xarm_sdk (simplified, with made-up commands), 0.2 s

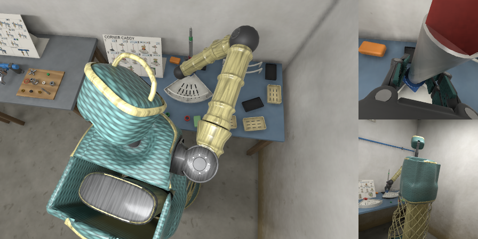R 765 34 115, 71 -8 -70, -11 -99 0, 51. Base. Camera -36 -225 1297, 31 17 -94, 32 -94 -6
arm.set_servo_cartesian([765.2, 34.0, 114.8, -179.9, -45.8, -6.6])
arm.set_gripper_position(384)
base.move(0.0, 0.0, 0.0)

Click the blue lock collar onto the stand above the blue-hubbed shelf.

arm.set_servo_cartesian([764.3, 33.3, 106.8, -180.4, -45.5, -6.3])
arm.set_gripper_position(311)
